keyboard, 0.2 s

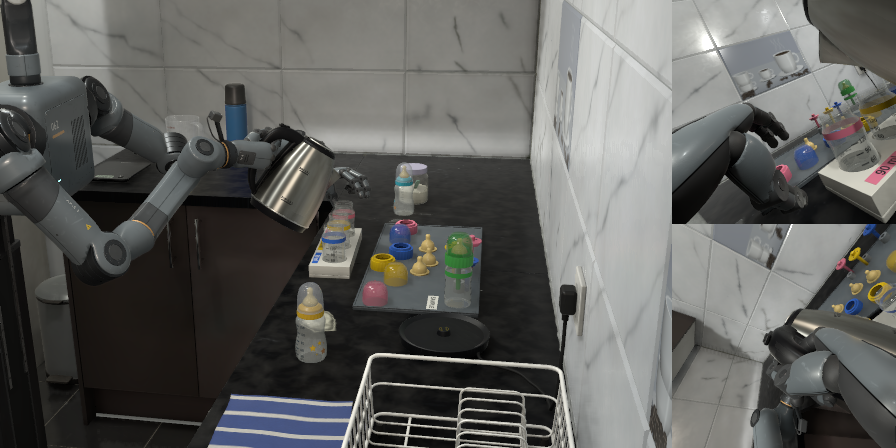R -167 443 1981, 22 -11 97, 93 33 -17, 0, tips 39 65 103, 24 46 114, 6 29 97, -13 34 68. L 35 643 2097, 46 71 -54, -64 68 35, 68, tips 16 -4 123, 27 -88 125, 6 -89 125, -13 -40 67. Base. Camera 727, 0 32 95, 100 1 0

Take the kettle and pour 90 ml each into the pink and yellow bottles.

R> w1
